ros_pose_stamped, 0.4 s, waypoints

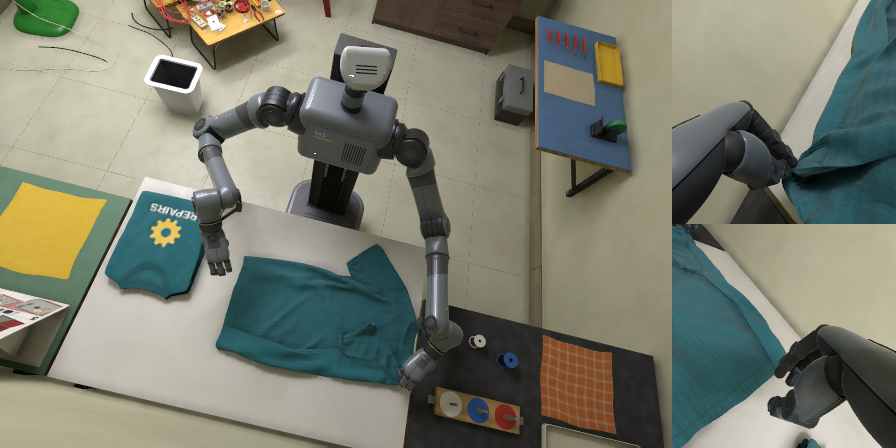R 545 -248 146, 17 8 -98, 88 43 18, 23, tips 16 27 124, 25 67 125, 6 67 125, -14 67 121. L 733 397 52, 46 -5 -89, -72 56 -40, 0, tips 12 -43 123, 23 -47 124, 6 -52 126, -13 -47 121. Base. Camera 821 27 1324, -40 2 -92, -24 96 13
right_pose: {position: {x: 0.5451, y: -0.2476, z: 0.1458}, orientation: {x: 0.526, y: 0.845, z: 0.079, w: 0.048}}
right_gripper: {position: 0.0232}
right_thumb: {thumb_x: 0.0164, thumb_y: 0.0270, thumb_z: 0.1236}
right_index: {index_x: 0.0253, index_y: 0.0666, index_z: 0.1248}
right_middle: {middle_x: 0.0056, middle_y: 0.0667, middle_z: 0.1246}
right_ring: {ring_x: -0.0143, ring_y: 0.0666, ring_z: 0.1211}
left_pose: {position: {x: 0.7333, y: 0.3974, z: 0.0521}, orientation: {x: -0.449, y: 0.862, z: -0.129, w: 0.197}}
left_gripper: {position: 0.0000}
left_thumb: {thumb_x: 0.0119, thumb_y: -0.0428, thumb_z: 0.1227}
left_index: {index_x: 0.0235, index_y: -0.0469, index_z: 0.1237}
left_middle: {middle_x: 0.0056, middle_y: -0.0522, middle_z: 0.1264}
left_ring: {ring_x: -0.0126, ring_y: -0.0471, ring_z: 0.1213}
base: {forward: 0.0000, left: 0.0000, turn_left: 0.000}

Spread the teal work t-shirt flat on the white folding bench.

right_pose: {position: {x: 0.5456, y: -0.2470, z: 0.1459}, orientation: {x: 0.529, y: 0.844, z: 0.079, w: 0.048}}
right_gripper: {position: 0.0225}
right_thumb: {thumb_x: 0.0165, thumb_y: 0.0270, thumb_z: 0.1236}
right_index: {index_x: 0.0248, index_y: 0.0659, index_z: 0.1253}
right_middle: {middle_x: 0.0056, middle_y: 0.0661, middle_z: 0.1250}
right_ring: {ring_x: -0.0143, ring_y: 0.0663, ring_z: 0.1205}
left_pose: {position: {x: 0.7341, y: 0.3980, z: 0.0467}, orientation: {x: -0.449, y: 0.851, z: -0.165, w: 0.216}}
left_thumb: {thumb_x: 0.0229, thumb_y: -0.0813, thumb_z: 0.0997}
left_index: {index_x: 0.0218, index_y: -0.0240, index_z: 0.1111}
left_middle: {middle_x: 0.0056, middle_y: -0.0368, middle_z: 0.1176}
left_ring: {ring_x: -0.0131, ring_y: -0.0477, ring_z: 0.1211}
